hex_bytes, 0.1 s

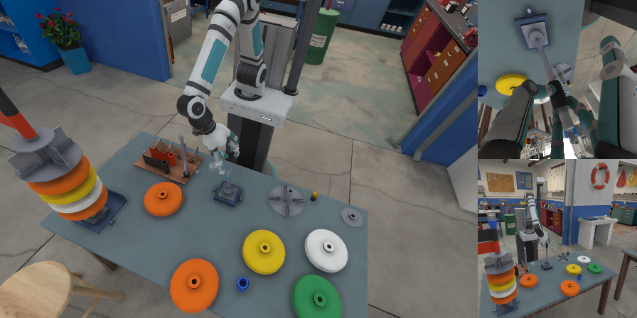R 17 623 589, 52 85 5, 85 -52 9, 26, tips 0 -18 146, 98 -32 140, 13 18 148, -13 18 147, -98 -32 140. Base. Camera 913, 6 74 67, 100 -8 0

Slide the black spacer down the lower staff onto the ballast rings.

8007848B67E87EE7F0EE28008008007F48007FD800800800800800800800800800800800800
